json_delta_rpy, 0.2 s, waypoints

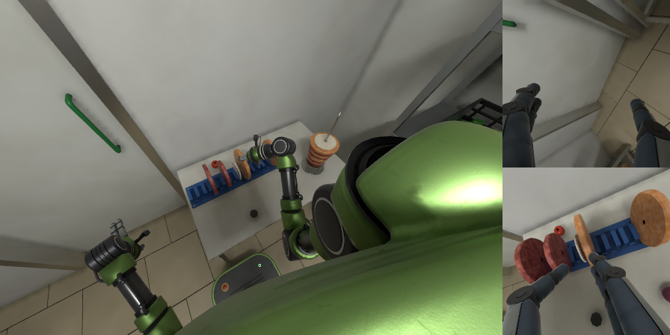R 535 -266 269, 53 3 -85, -21 -96 -17, 29, tips 0 -34 146, 12 12 156, -12 14 156. L 478 335 182, 74 22 -64, -61 -18 -77, 126, tips 0 75 145, 12 -74 147, -12 -74 147. Base. Head -29 56. Camera 95 -34 922, 49 -27 -83, -48 -88 0

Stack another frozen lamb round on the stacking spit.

{"right": {"position": {"x": 26.8, "y": 58.3, "z": -24.2}, "rotation": {"roll": -9.2, "pitch": 6.1, "yaw": 4.5}, "thumb": {"thumb_x": 0.0, "thumb_y": 0.1, "thumb_z": 0.3}, "index": {"index_x": 0.0, "index_y": -0.4, "index_z": -0.1}, "middle": {"middle_x": 0.0, "middle_y": 0.4, "middle_z": 0.5}}, "left": {"position": {"x": 0.1, "y": 0.1, "z": -0.1}}}
